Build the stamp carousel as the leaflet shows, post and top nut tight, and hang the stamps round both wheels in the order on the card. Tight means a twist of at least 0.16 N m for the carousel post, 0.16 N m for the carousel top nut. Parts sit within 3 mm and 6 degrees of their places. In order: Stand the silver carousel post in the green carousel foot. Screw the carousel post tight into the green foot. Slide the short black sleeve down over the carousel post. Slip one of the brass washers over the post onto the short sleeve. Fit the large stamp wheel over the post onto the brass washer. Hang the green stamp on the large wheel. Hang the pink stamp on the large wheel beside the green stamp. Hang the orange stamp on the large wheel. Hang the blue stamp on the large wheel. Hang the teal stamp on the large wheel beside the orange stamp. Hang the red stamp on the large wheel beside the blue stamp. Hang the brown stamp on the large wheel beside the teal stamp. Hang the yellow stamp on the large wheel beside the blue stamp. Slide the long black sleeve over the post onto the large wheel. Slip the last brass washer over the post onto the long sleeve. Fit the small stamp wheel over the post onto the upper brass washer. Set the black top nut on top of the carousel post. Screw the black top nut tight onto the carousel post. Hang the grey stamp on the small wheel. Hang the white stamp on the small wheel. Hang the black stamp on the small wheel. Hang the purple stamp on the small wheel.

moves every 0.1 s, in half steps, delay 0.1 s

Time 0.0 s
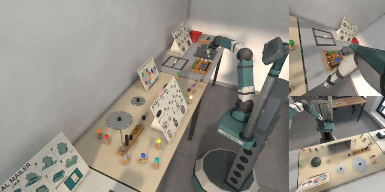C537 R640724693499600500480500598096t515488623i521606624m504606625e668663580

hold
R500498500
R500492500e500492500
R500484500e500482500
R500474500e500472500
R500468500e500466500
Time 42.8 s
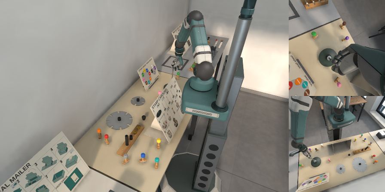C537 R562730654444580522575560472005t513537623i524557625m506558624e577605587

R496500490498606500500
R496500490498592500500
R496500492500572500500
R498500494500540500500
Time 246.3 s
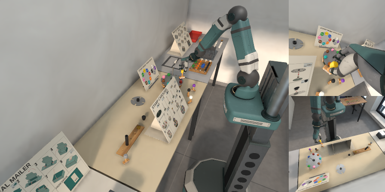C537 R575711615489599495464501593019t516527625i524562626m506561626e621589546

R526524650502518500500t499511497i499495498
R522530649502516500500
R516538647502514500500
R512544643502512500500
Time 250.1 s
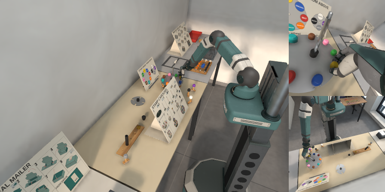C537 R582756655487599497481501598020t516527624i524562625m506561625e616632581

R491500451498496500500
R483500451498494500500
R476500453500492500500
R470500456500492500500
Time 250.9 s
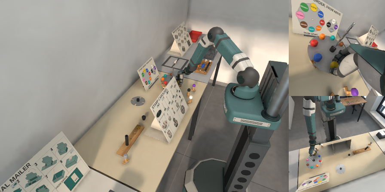C537 R573756638488599495471501596020t516527624i524562625m506561625e609627576

R471508484502488498500
R482508491504490498500
R492508496504494498500
hold
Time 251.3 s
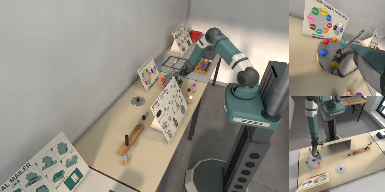C537 R568758635490599497465499594020t516527624i524562625m506561625e607628575

hold
hold
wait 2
Rt500506499i500499500m500496499
Rt499500500i500499500m500499500
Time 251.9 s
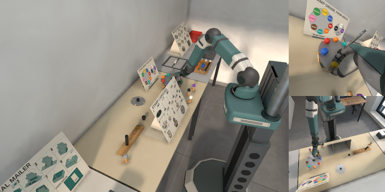C537 R568758635490599497464499593020t516527624i524562625m506561625e607628575

Rt500498500i500502500m500502500
Rt500496500i500504500m500504500
Rt500494500i500509500m500510500
Rt500496500m500509500
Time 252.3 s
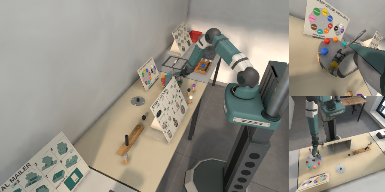C537 R568758635490599497464499593026t515523625i524565625m506564625e607628575

Rt500499500
Rt500501500
hold
Rt500501500
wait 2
R500492500
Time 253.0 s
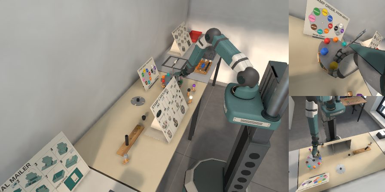C537 R568758635490599497464499593035t515522625i524571625m506572625e607628575

R500482500
R500464498
R500450498
R498438500
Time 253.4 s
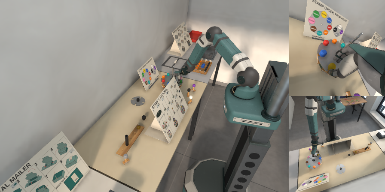C537 R568751635490599497464499593035t515522625i524571625m506572625e608623573

R500432500
R500428500
R500426500
R498424498500498500500
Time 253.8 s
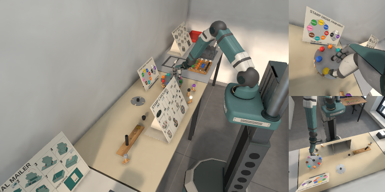C537 R568737635490599497464499593035t515522625i524571625m506572625e611612567

R494422492500496498500t500498500i500503500m500502500
R485418477502492498500
R474416457502486496500m500502500
R458418432506476494500
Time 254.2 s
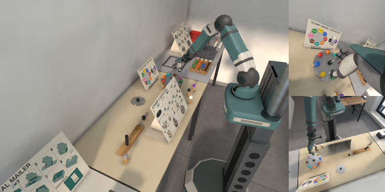C537 R566720630491600498459498591039t515520625i524574625m506574625e614601558

R443424409508468492500
R434436392509460490500
R426448382511456491500
R422460376510454493500
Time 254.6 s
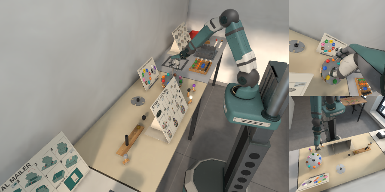C537 R554707610497600504437495577039t515520625i524574625m506574625e614590543

R421468372510452493500
R421476370512452493500
R421482368512450493500
R419486366512450495500
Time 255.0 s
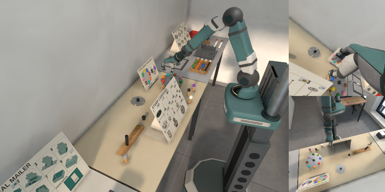C537 R539701586500599513414493551039t515520625i524574625m506574625e613585531

R419490366514450495500
R419496364514448497500
R421502362514448497500
R421510364514450499500
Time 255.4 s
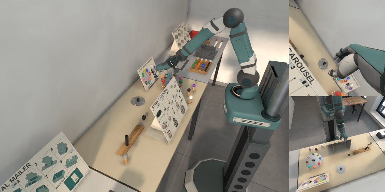C537 R524700560497597523402493517039t515520625i524574625m506574625e609585522

R423514364514450499500
R423520364516452501500
R425528364516452501500
R425536366516454501500
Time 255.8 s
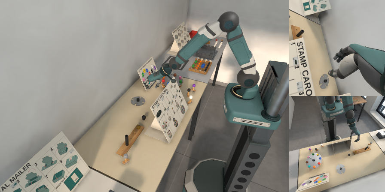C537 R509703535488594531402494482039t515520625i524574625m506574625e600588515

R427544368514456503500
R431552372514458503500
R434562376514460505500
R436574380514464505500
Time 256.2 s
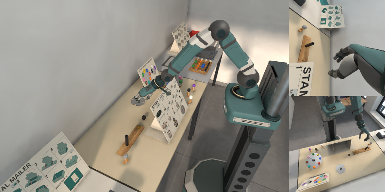C537 R494713511477590537411496454039t515520625i524574625m506574625e587597507

R440586387512466505500
R445598399512470505500
R455610409510474507500
R462622426508480506500
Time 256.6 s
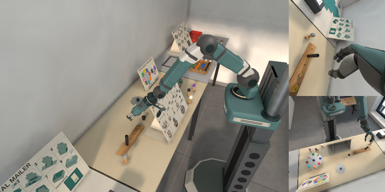C537 R483731491467586538423499436039t515520625i524574625m506574625e573614498

R469630438506484504500
R480628455504488502500
R488614469504492502500
R495584484
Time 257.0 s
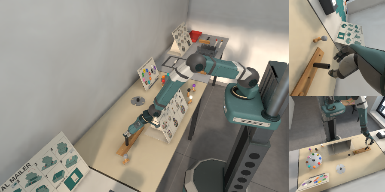C537 R478756482463584538429501429039t515520625i524574625m506574625e564636492

R498554492500498502500
R500528496
hold
R500502498
